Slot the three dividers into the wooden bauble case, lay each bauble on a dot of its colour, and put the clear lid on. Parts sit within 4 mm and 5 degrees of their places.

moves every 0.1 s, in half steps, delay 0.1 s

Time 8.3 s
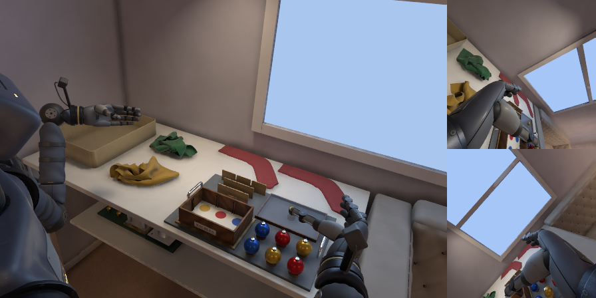C530 R554599371467508594594500533096t515488623i521606624m504606625r487607622l472604602e514660279 L429608487596498471472480406096t515512623i521394624m504394625r487393622l472396602e380671432

hold
B504500505
B513500519
L501502503 B525501537
R504504509 B535502552
L501504507 B541502560
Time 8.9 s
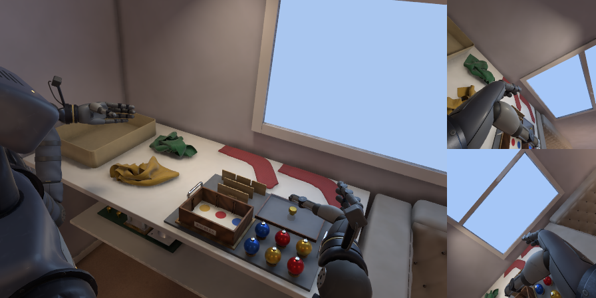C530 R555599386460508591592500540096t515488623i521606624m504606625r487607622l472604602e521660289 L422607492598498479479480404096t515512623i521394624m504394625r487393622l472396602e379671434

R499500506 L498502504 B543502562
R497498501 B541502559
B534502551
B524501536
R498498495 B512501517
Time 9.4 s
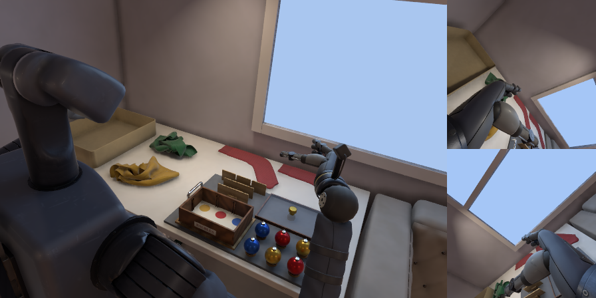C530 R556600433441508581581500559096t515488623i521606624m504606625r487607622l472604602e543660329 L402608507600498500500479402096t515512623i521394624m504394625r487393622l472396602e372671439

R499496488 L501496494
hold
hold
hold
B500500500
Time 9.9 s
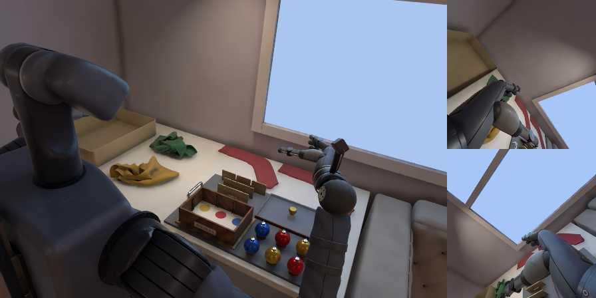C530 R555599434440508580580500560096t515488623i521606624m504606625r487607622l472604602e545660335 L401608507600498502501480402096t515512623i521394624m504394625r487393622l472396602e371671440

hold
Li501500500r500513502l500503502
Li502500500m501500500r501546492l502524507
Li502500500m502500500r502561468l506556494
Lr502549450l507561465
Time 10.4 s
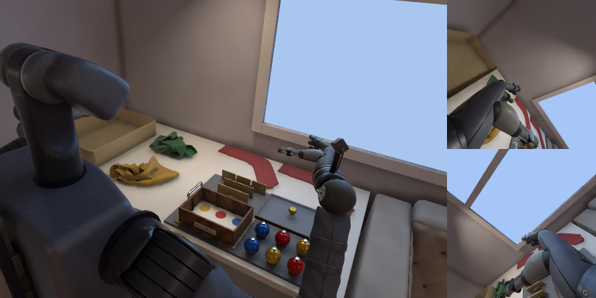C530 R555599434440508580580500560096t515488623i521606624m504606625r487607622l472604602e545660335 L401608507600498502501480402096t515512623i522395624m505394625r488426620l473412608e371671440

Lr502521458l504537454
Ll501509465
Ll500500488
Lr500500495l501499495
Rm500497500
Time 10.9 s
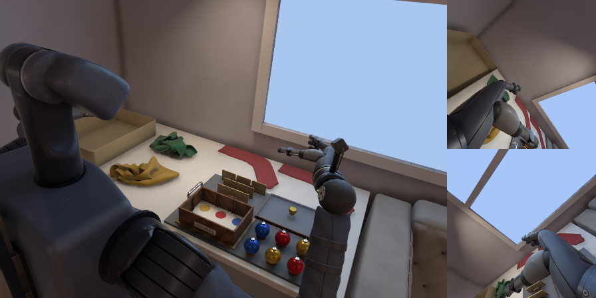C530 R555599435440508580580500560096t515488623i521606624m504606625r487607622l472604602e545660335 L401608507600498502501480402096t515512623i523394624m506394625r490460570l478462562e371671440

Ri498500500m500480498r500487501l500497502 Lr500499497
Ri496500500m501453483r500460494l502476507
Ri495500500m502444459r502439468l506444494 Lr500500499
Rm502461454r503450451l507439465
Ri498500500m501485468r502476457l504463454
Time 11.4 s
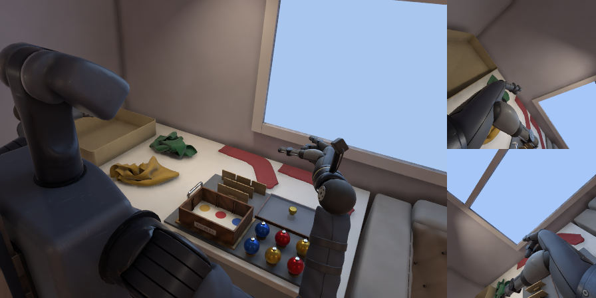C530 R555599435440508580580500560075t515488623i517605624m505550597r488552603l476560605e545660335 L401608507600498502501480402096t515512623i523394624m506394625r490460567l479461560e371671440

Rr501495478l501491465
Rm500500496l500500488
Rr500500495l501501495
Rr500501496
R496496500501498503500r500500498
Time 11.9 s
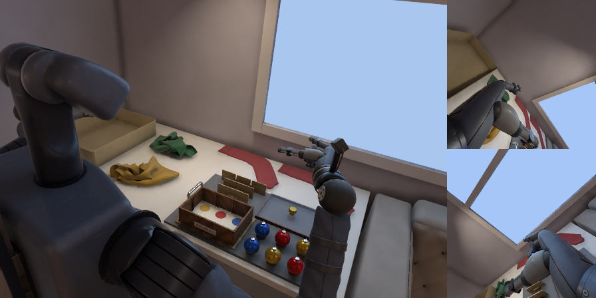C530 R555599435440508580580500560072t515488623i515605624m506544575r490540568l479539561e545660335 L401608507600498502501480402096t515512623i523394624m506394625r490460566l479461560e371671440

R491492500503496506500r500500499
R487486502506492510500r500500499e503498499
R483482502509490514500e506494497
R478476502508488518500e505494498
R475470500511484522500e504494502
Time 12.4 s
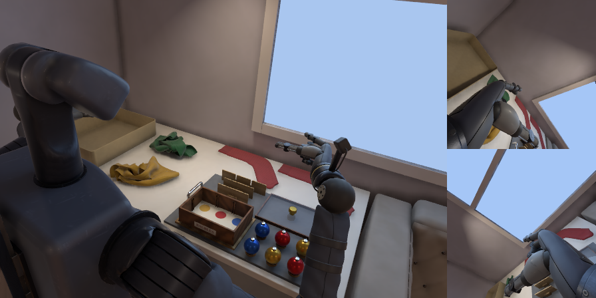C530 R552596435435498576576504565072t515488623i515606624m506544574r490540567l479539560e546659335 L401608507600498502501480402096t515512623i523394624m506394625r490460566l479461560e371671440

R473466499513482527500e506494501
R471462498512480532500e506494501
R471456496512476536500e508492502
R472454494512474541500e508492502
R475452491512472545500e508492502
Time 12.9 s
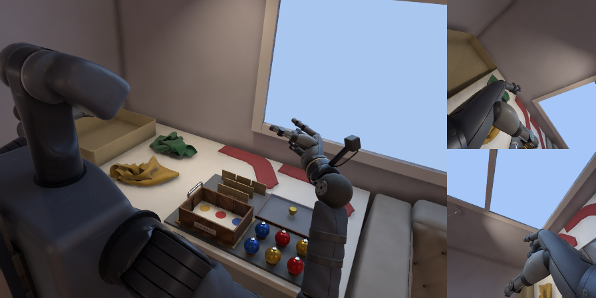C530 R544584434426470561559516579072t515488623i515606624m506544574r490540566l479539560e548657335 L401608507600498502501480402096t515512623i523394624m506394625r490460566l479461560e371671440

R479448489512470550500e508490502
R485446485512468554500e508490502
R491446486509466559500e508488502
R502446488506464565500e510486503
R510448490504462568500e510486503
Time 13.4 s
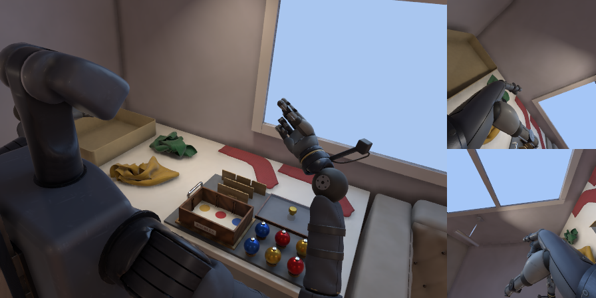C530 R540568429439429535520529594072t515488623i515606624m506544574r490540566l479539560e550654336 L401608507600498502501480402096t515512623i523394624m506394625r490460566l479461560e371671440

R520454493501460571500e510488503
R531460496499458574500e510486503
R541468504496458580500e511486501
R546478511492458582500e511486501
R551490519489456583500e511484501
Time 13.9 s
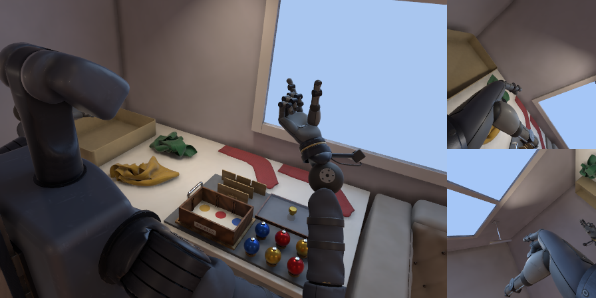C530 R550556428491403523463524590072t515488623i515606624m506544574r490540566l479539560e553650337 L401608507600498502501480402096t515512623i523394624m506394625r490460566l479461560e371671440

R554502527486456585500e511484501
R553516536482456588500e511484501
R551530544481458590500e512482499
R547544548478458591500
R539560550474458590500
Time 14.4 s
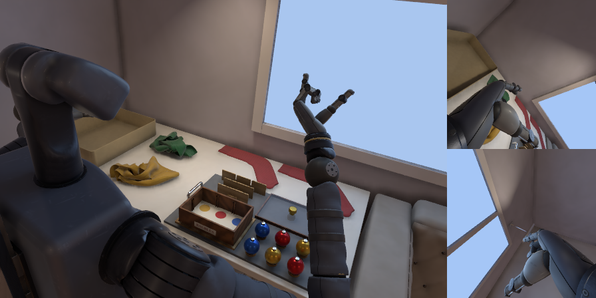C530 R567561439552428546425487564072t515488623i515606624m506544574r490540566l479539560e556646337 L401608507600498502501480402096t515512623i523394624m506394625r490460566l479461560e371671440

R527570551473462592500
R516580550471464591500
R504588548468466589500
R497596539464470587500e510478494
R490600531461476581500e509480496
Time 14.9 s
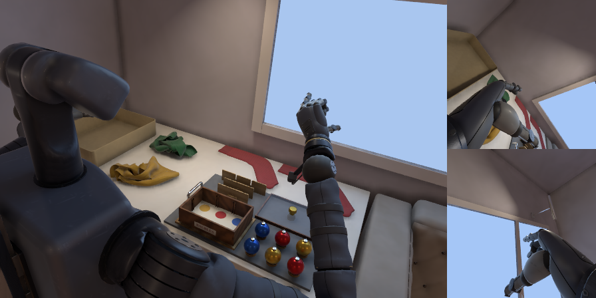C530 R572585454563500578438439550072t515488623i515606624m506544574r490540566l479539560e559640336 L401608507600498502501480402096t515512623i523394624m506394625r490460566l479461560e371671440

R489604521459480576500e511478492
R488606509457484572500
R486604497453486566500
R483598486453488561500e512472486
R481590476455490558500e510474485
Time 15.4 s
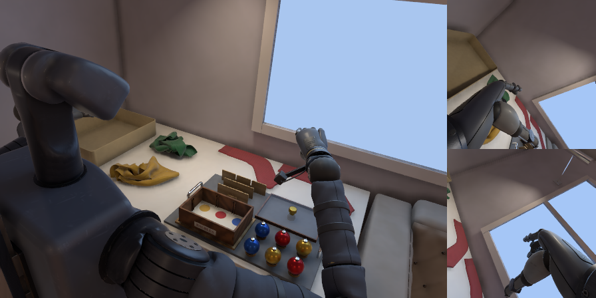C530 R568616457527565571475434570072t515488623i515606624m506544574r490540566l479539560e562635334 L401608507600498502501480402096t515512623i523394624m506394625r490460566l479461560e371671440

R478578470458492557500e509476484
R474566463460494553500e508476486
R474556459462494550500e507478488
R474544456463494548500e507480488
R474534456466494545500e506482489
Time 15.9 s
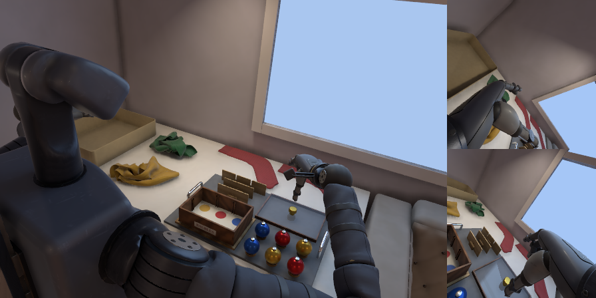C530 R559637446482590540498459591072t515488623i515606624m506544574r490540566l479539560e564628330 L401608507600498502501480402096t515512623i523394624m506394625r490460566l479461560e371671440

R474524459471494541500e504484488
R476516460473494538500e503484490
R478510461475496534500e503486490
R481504465478496532500e503488490
R485500469482496529500e502490492
